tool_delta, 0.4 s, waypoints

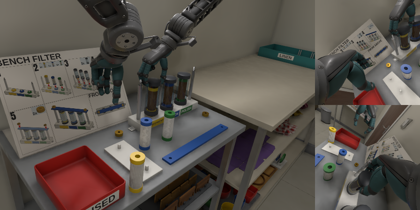R 12 313 838, -1 100 1, -86 0 -50, 51, tips 16 12 125, 24 78 125, 6 78 125, -10 42 56. L -107 271 599, 1 100 0, 57 0 -82, 54, tips 15 -13 124, 23 -81 125, 6 -81 125, -10 -40 66. Base. Camera 487, 4 44 90, 100 -9 0

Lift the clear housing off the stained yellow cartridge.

R497501498500501477503t500498500i500502500m500502500r500500500 L500500500500500500501t500500500i500500500m500500500r500500500 B500500500
